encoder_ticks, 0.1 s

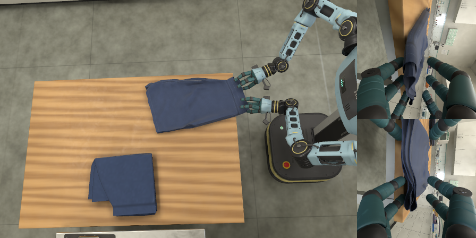R joints 24 60 -81 105 -71 -41 130, 481 -197 833, 91 33 -24, 24 5 97, 36, tips 18 -26 131, 19 26 131, -19 26 131, -19 -26 131. L joints 51 -1 -120 78 -29 -84 -56, 467 -88 832, 96 -18 -19, 20 4 98, 36, tips 19 26 131, 19 -26 131, -19 -26 131, -19 26 131. Torso joints 735. Base. Camera 726 466 2420, 4 -30 -95, -100 3 -5
2322,2735,1128,3247,1245,1582,3522,36,18,-26,131,19,26,131,-19,26,131,-19,-26,131,2632,2037,688,2935,1723,1090,1407,36,19,26,131,19,-26,131,-19,-26,131,-19,26,131,735,0,0,2048

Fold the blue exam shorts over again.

2327,2744,1133,3262,1260,1586,3509,36,18,-26,131,19,26,132,-19,26,131,-19,-26,131,2642,2046,693,2961,1727,1082,1396,36,19,26,132,19,-26,131,-19,-26,132,-19,26,131,735,0,0,2048
